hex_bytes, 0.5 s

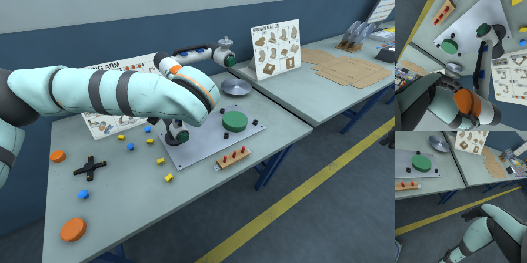R 346 226 166, -19 94 -28, 53 34 77, 81, tips 13 -10 103, 18 89 104, 3 90 105. L -48 212 393, -52 -2 85, -64 -65 -41, 50, tips 13 -4 104, 18 -67 105, 2 -67 105. Base. Head 0 36. Camera 552, 0 72 69, 100 0 0

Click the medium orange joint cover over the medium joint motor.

7FB7F97FF80080080000080080080080080080080080080081E8196CA8168148113387FB8407FD7FD779800809766800805802802800800
